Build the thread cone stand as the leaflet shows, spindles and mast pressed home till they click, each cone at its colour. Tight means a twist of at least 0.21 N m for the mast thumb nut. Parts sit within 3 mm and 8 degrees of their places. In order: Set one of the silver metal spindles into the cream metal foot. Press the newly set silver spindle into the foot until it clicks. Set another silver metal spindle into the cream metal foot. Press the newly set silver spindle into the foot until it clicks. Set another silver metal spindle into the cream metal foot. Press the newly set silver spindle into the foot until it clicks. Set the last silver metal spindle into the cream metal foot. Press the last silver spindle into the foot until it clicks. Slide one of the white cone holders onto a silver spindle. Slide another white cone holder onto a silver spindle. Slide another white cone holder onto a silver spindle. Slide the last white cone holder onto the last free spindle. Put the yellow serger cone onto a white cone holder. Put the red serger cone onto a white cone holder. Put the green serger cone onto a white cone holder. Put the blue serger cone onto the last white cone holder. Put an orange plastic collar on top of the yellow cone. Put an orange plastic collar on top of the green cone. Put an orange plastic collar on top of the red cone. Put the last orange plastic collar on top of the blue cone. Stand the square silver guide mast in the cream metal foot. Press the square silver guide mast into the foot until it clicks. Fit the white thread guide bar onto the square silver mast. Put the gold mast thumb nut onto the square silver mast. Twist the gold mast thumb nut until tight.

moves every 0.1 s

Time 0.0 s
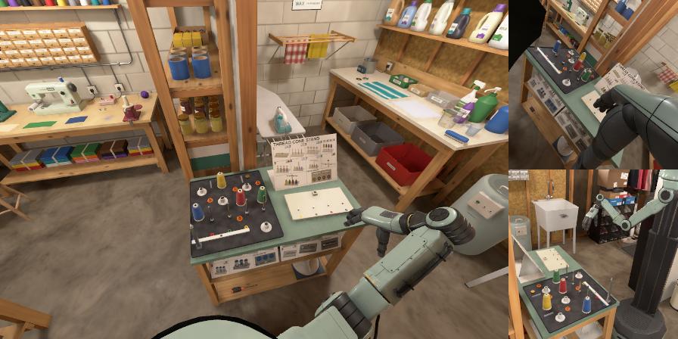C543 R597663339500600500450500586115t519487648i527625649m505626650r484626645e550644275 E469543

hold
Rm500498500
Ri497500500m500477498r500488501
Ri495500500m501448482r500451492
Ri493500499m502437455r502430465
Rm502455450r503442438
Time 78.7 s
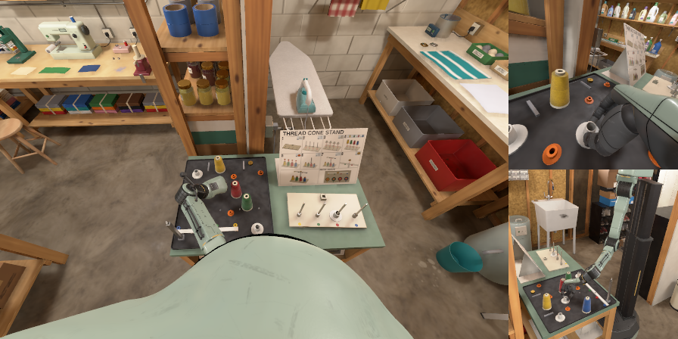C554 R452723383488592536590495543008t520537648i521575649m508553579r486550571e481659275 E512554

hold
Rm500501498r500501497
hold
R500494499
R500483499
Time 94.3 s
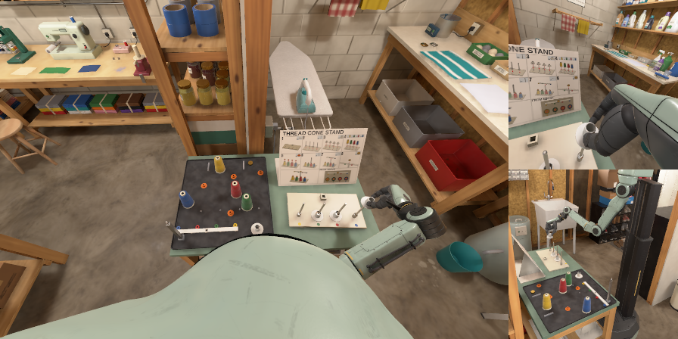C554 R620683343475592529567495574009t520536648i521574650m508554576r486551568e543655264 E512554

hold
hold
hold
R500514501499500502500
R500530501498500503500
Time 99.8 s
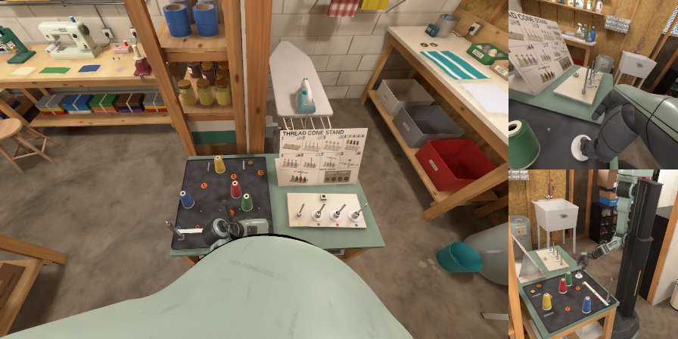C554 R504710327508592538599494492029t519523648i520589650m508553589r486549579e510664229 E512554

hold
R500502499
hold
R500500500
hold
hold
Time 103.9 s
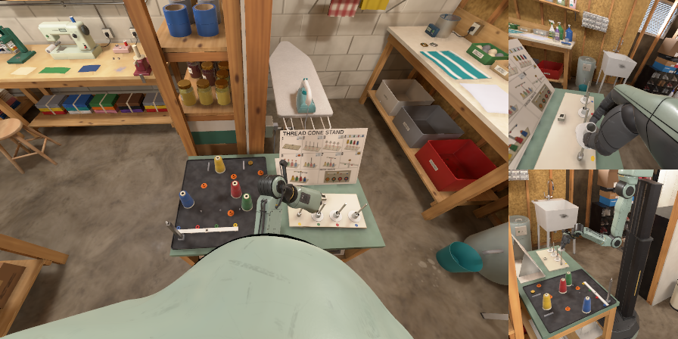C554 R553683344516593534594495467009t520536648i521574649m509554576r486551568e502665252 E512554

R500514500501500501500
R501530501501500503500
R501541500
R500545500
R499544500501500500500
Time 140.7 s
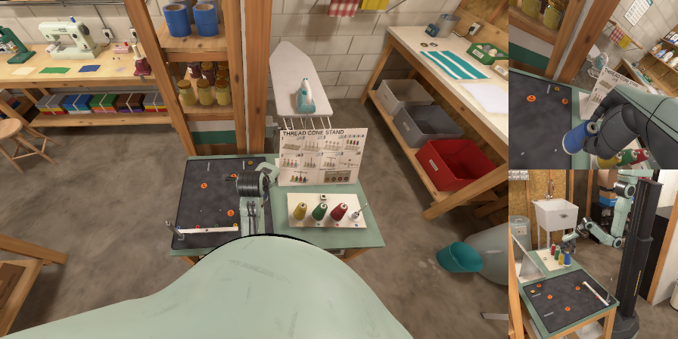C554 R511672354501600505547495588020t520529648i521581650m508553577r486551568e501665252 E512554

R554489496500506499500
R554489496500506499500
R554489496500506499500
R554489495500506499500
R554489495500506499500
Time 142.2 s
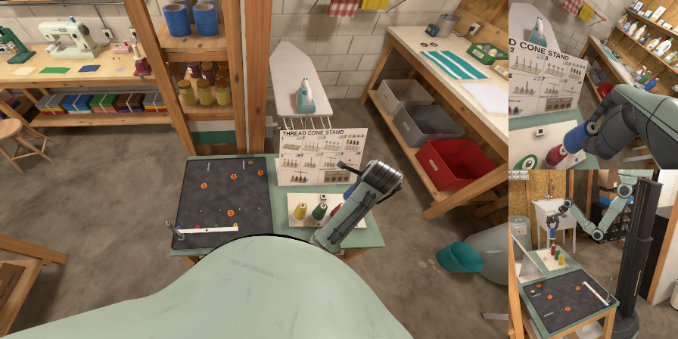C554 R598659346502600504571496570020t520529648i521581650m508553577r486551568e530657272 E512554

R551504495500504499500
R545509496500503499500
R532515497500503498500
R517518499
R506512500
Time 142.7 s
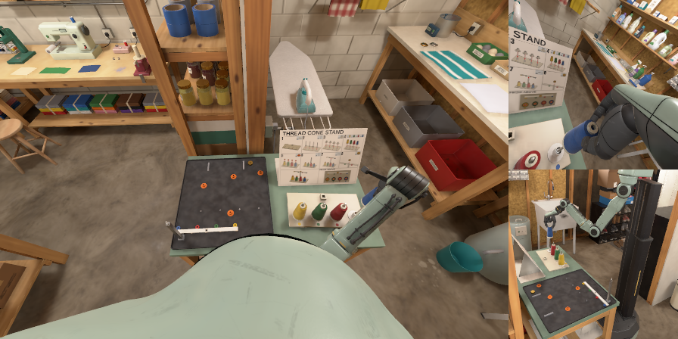C554 R619665343503600503575496566020t520529648i521581650m508553577r486551568e539654273 E512554

R500504500
hold
hold
R500514501
R499528501
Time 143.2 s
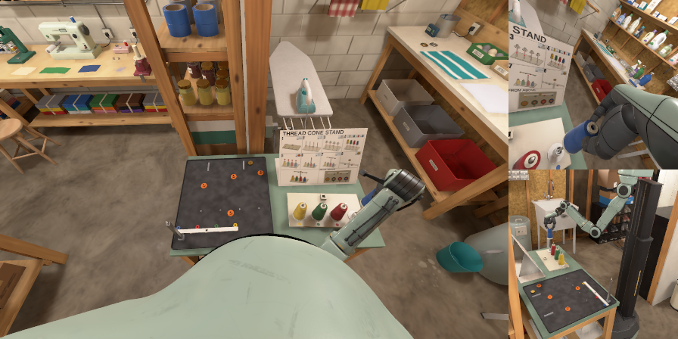C554 R619668343504600503575495566020t520529648i521581650m508553577r486551568e538655272 E512554

R498539501
R499544500
R499544499
R500538500
R500530500
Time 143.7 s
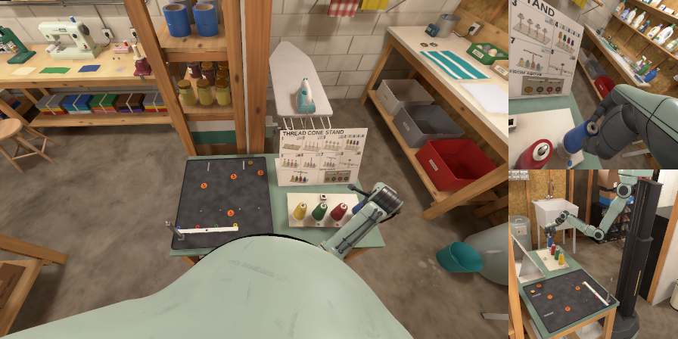C554 R619691344504600503575495566020t520529648i521581650m508553577r486551568e532658268 E512554

R499523500
R499518500
R500514500
R500510500
R500506500
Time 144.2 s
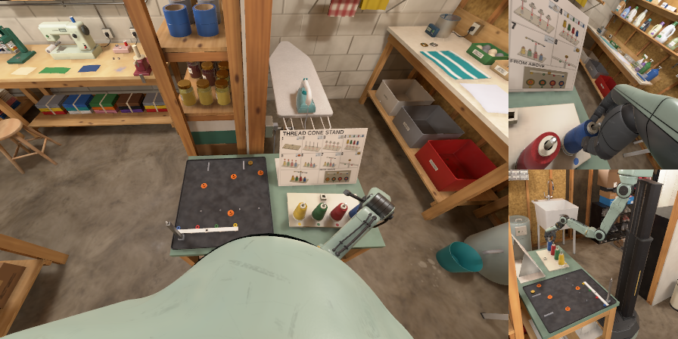C554 R619701344504600503575495566020t520529648i521581650m508553577r486551568e530659266 E512554

hold
hold
R500501500500501500500t502515497i502486497m500501499r500501499
R500500500500502500500t501505499i501495499m500500499r500501500
R500500500500502500500t500499500i500501500m500499500r500499500
R500499500500502500500m500499501r500499501
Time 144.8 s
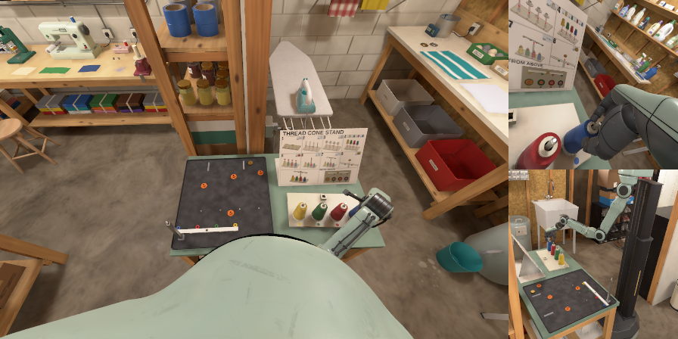C554 R619701344504600503576495565021t519528648i521582650m508553576r486551568e529659266 E512554

R499498500500503500500t500499500
R499495500i500501500
R499484500500501500500t500497500i499502500
R496473502t500494500i499508500m500500504r500499503
R483468507t500493500i499508500m500500507r500499506
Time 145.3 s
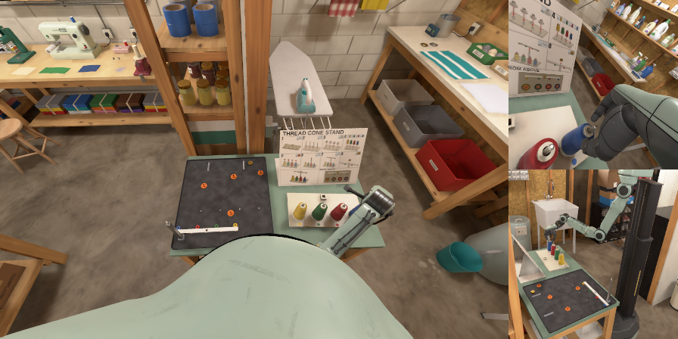C554 R618694344504600503578494562027t519524648i520586650m508553578r486550569e529659267 E512554

R469469512i500506500m500500507r500498507
R458479516m500500507r500499507
R452490519500499501500m500500506r500499505
R450498520
R450503520r500500502
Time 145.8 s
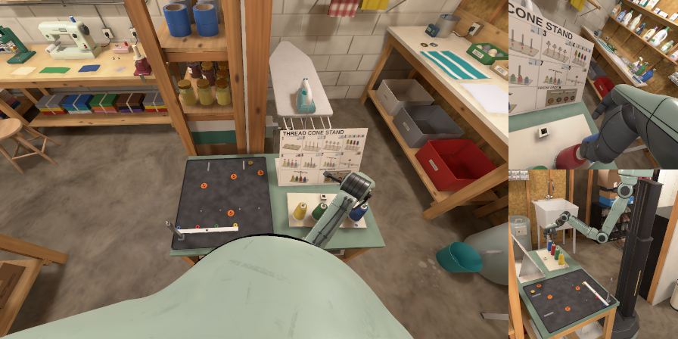C554 R596685353504600504578494563034t519519648i520592650m508552589r486548579e521661267 E512554

R450506519499499501500m500500501
R451508519
R451509520
R451510519500499501500
R451511519
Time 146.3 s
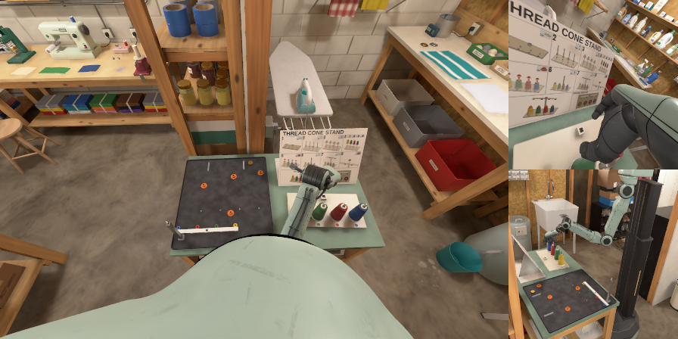C554 R571688363504600503577495563034t519519648i520592650m508552589r486548580e511663266 E512554

R452512519
R452513519500499501500
R452514519
R452514519500499501500
R452514519
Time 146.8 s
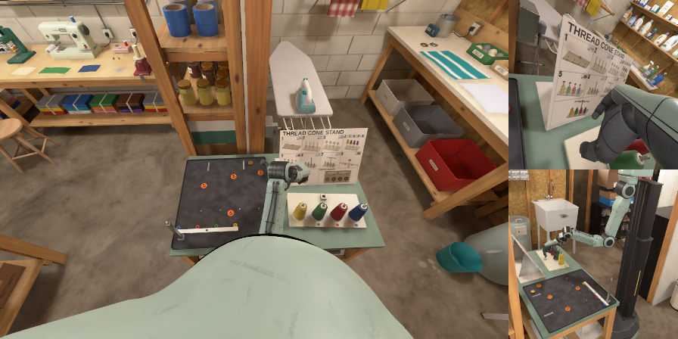C554 R542696375504600502577496564034t519519648i520592650m508552589r486548580e505663268 E512554

R452513519500499501500
R452513519
R452514518
R453514519500499501500
R453514519
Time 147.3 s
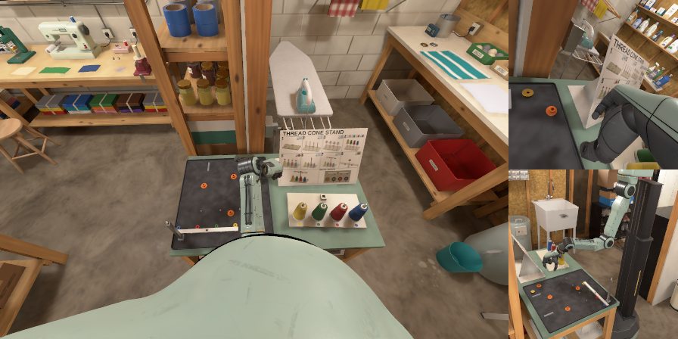C554 R515704385503600502576496565034t519519648i520592650m508552589r486548580e499661276 E512554

R452513519
R451513518500499501500
R452513518
R452514519
R453514519
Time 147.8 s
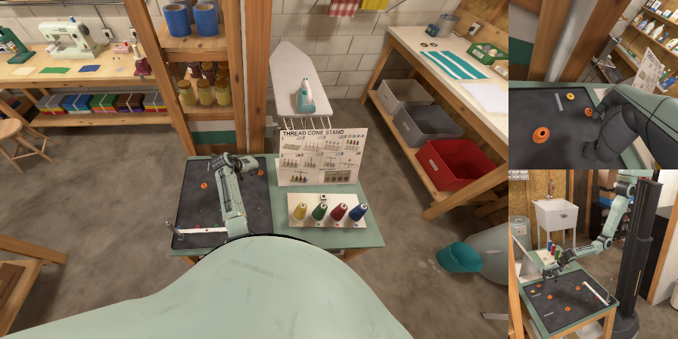C554 R489712396503600502576496565034t519519648i520592650m508552589r486548580e489655288 E512554

R457512517
R464509514500499501500
R479505508
R494501502
hold
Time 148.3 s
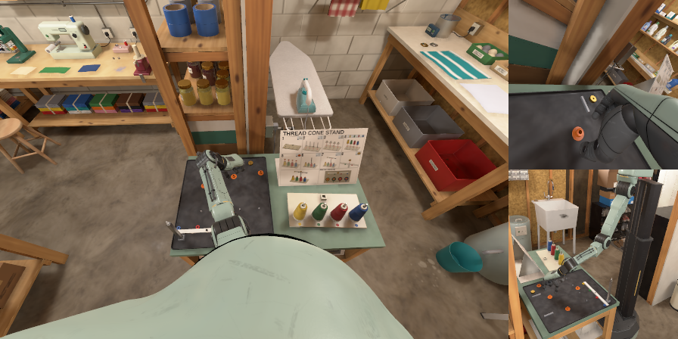C554 R474716402503600502575497566034t519519648i520592650m508552589r486548580e482649297 E512554

hold
hold
hold
R500500501
hold
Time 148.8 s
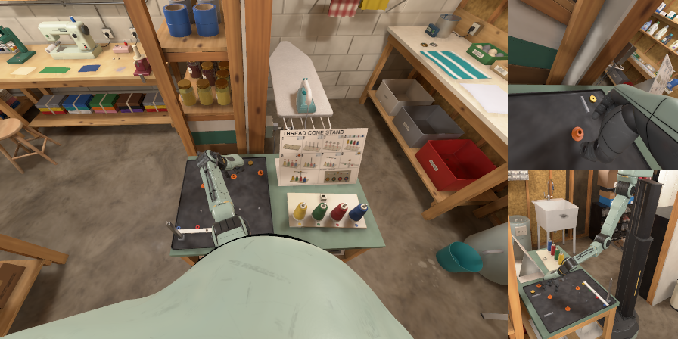C554 R474716402502600502575497566034t519519648i520592650m508552589r486548580e482649297 E512554

hold
hold
hold
R499507502t501503501i500496500
R498514503t501507501i500493500
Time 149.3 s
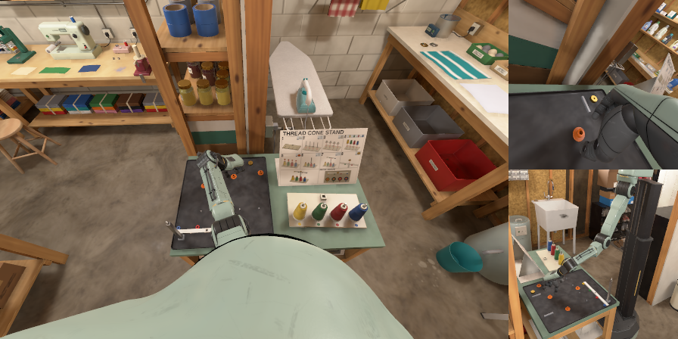C554 R473718403502600502575497566032t519521649i520590650m508552589r486548580e482648298 E512554

R498516503t500510500i500490500
R498515502t500511500i501489500
R498512502t500511500i501489500
R499510501t500511500i501489500
R500508500t500511500i501494500
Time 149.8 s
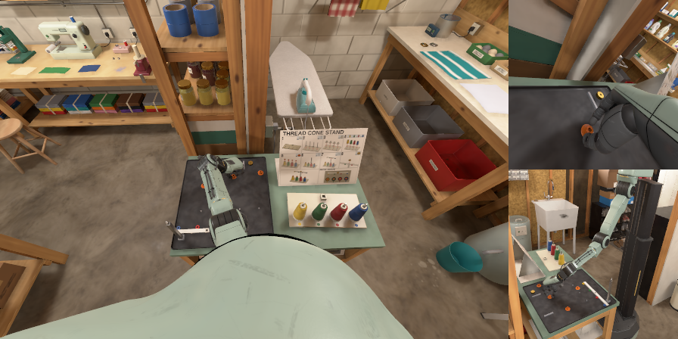C554 R472725404502600502575497566007t520537649i521574651m508552589r486548580e480646301 E512554

R500505500t500504500i501494500
R500503500t500502499i500496499
Rt501507497i501490497m500500498r500500498
Rt502513496i502485495m500500496r500500496
Rt502515495i502485495
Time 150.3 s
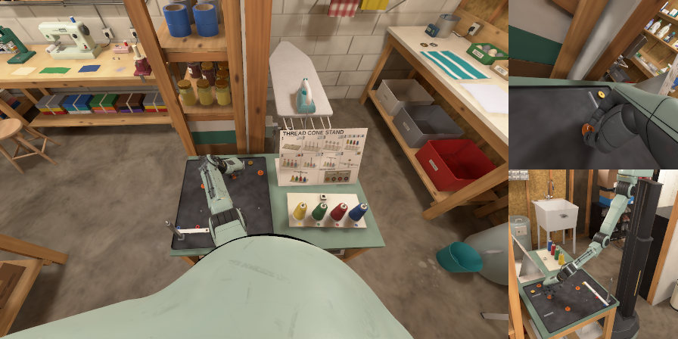C554 R472726404502600502575497566004t519539649i521571650m508553587r486548577e480645302 E512554

Rt502516495m500500496r500500496
Ri502485495m500500496r500500497
R501501499t502515496m500500496r500500497
R503492498m500500496r500501497
R507481495
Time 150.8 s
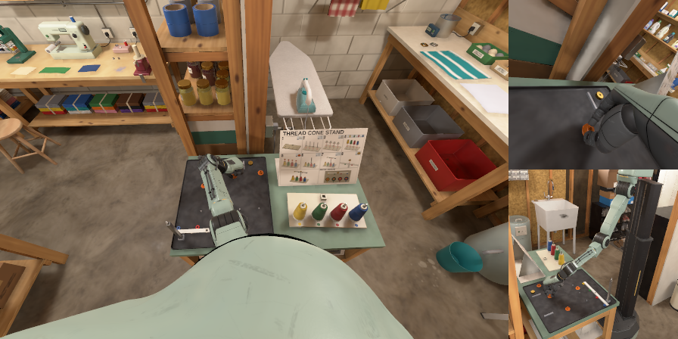C554 R473723403502600502575497566003t519540648i521571650m508553581r486549572e481646301 E512554

R514475490m500500496r500501497
R521475484
R527475481m500500497r500501497
R531475478m500501498
R535476475
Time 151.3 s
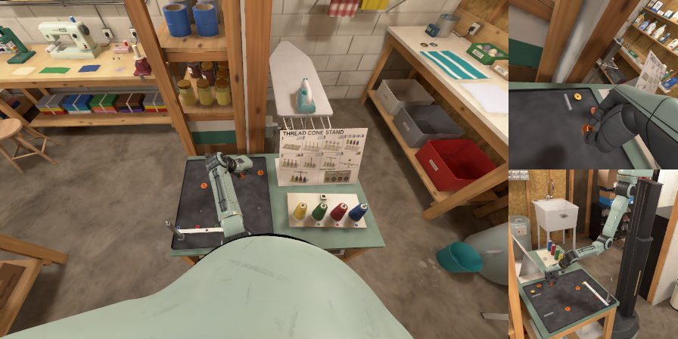C554 R484710395502600502575497566003t520540649i521571650m508553577r486550568e488655288 E512554

R539476473500500499500r500501499
R540476472
R540477471
R541478471
R541479471
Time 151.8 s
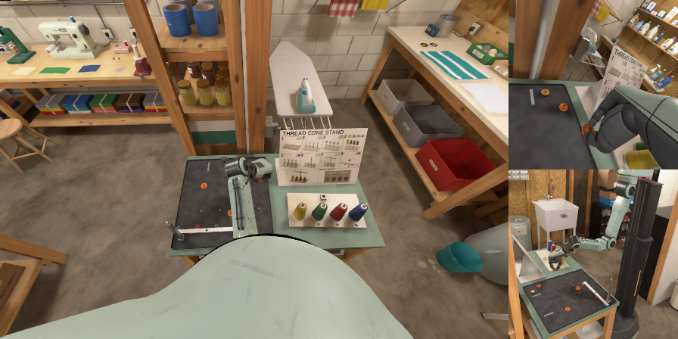C554 R508696378502600503575496566004t520540649i521571650m508554576r486551567e497662272 E512554

R541480470
R542480470
R542481470
R542482470
R542483470
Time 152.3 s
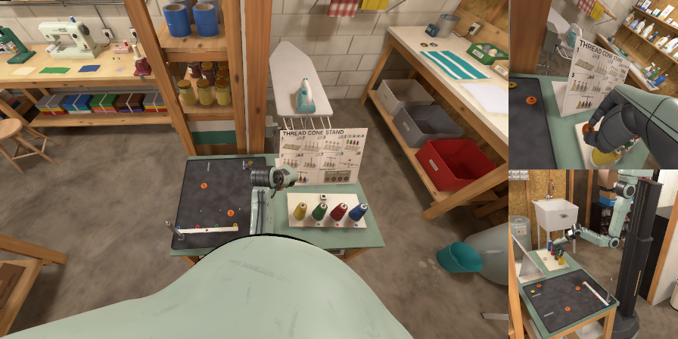C554 R531686361502600503575496566004t520540649i521571650m508554576r486551567e502665259 E512554

R542485470
R542489470
R541495472
R534503476
R522513484
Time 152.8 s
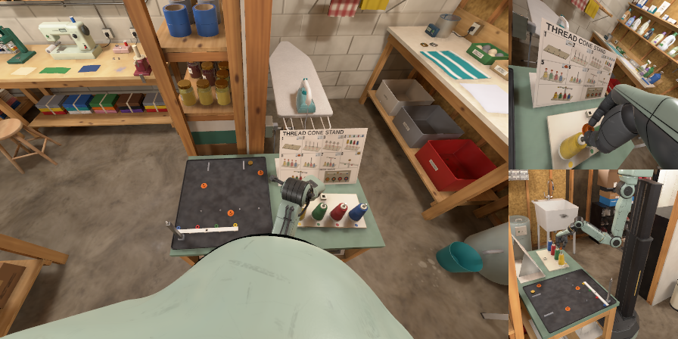C554 R551683347502600503575497566004t520540649i521571650m508554576r486551567e503665250 E512554

R511516492
R504509497
R501503499
hold
hold
R499501501
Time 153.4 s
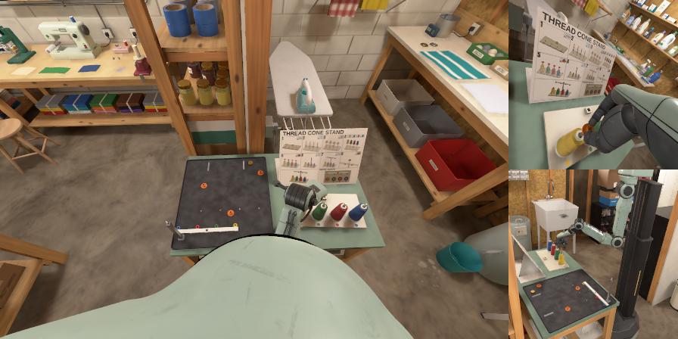C554 R553687345502600502575497566004t520540649i521571650m508554576r486551567e502666247 E512554

R498503502
R499506502
R500509501
R500511500
R500512500
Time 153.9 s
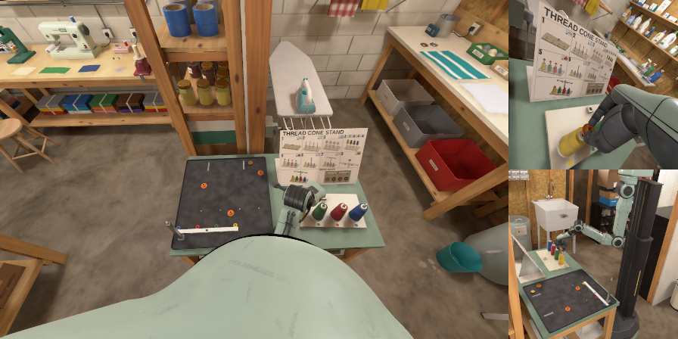C554 R553691346503600502575497566004t520540649i521571650m508554576r486551567e502666246 E512554

R500510500
R500508500
R499506500
R499504500
hold
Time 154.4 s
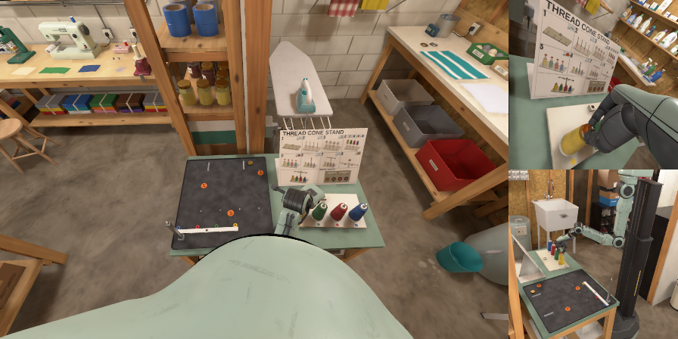C554 R553695346503600502575497566004t519540648i521571650m508554576r486551567e501666245 E512554

hold
hold
Rt503515496
Rt502511497i502489497
R500500500500499500500t501504499i501496499
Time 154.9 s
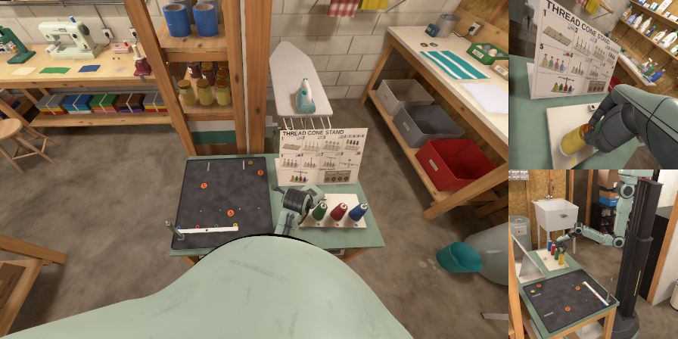C554 R553695346503600502575496566004t520540649i521571650m508554576r486551567e501666245 E512554

R500500500500498500500t500499500i500500499
R500500500500498500500i500500499
R500499500500498500500t500499500i500501500
R500498500500498500500t500499500
R499495500500498500500t500497500i500502500
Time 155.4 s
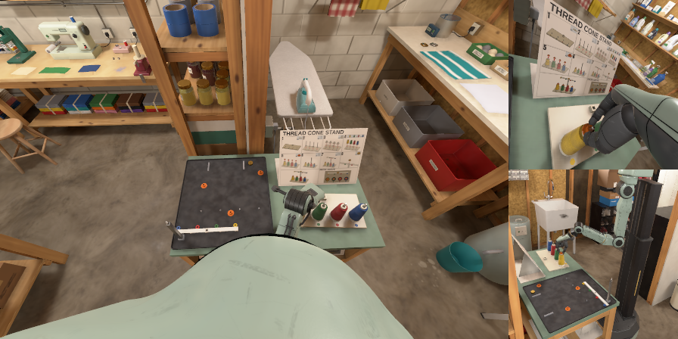C554 R553695346502600502572497569007t519538649i521573650m508554576r486551567e501666244 E512554

R494487500500498500500t500493500i499506500m500499503r500499503
R486480501500498500500t500491500i498510500m500497505r500497507
R469488502500498500500t500490500i498511500m500499509r500497508
R454501502500497500500t500494500m500500507r500499507
R447511502500496500500m500501505r500500505
